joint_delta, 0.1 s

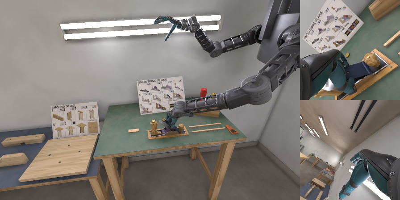R joints 67 -2 -43 78 1 -45 37, 720 127 651, 75 34 -57, 52 24 82, 96, tips 15 -12 123, 21 106 124, 4 106 125, -13 107 122. L joints 46 41 -67 54 104 -41 -83, 613 325 64, 19 11 -98, -38 92 3, 27, tips 16 -18 107, 16 -76 108, 6 -45 63, -10 -43 56. Torso joints 599. Base. Camera 500 1078 680, 28 -83 -47, -95 -29 -5

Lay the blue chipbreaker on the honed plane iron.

Rt500500500i500500500m500500500r500500500 L501493503487503496492485t500491498i501508497m500500500r500500500
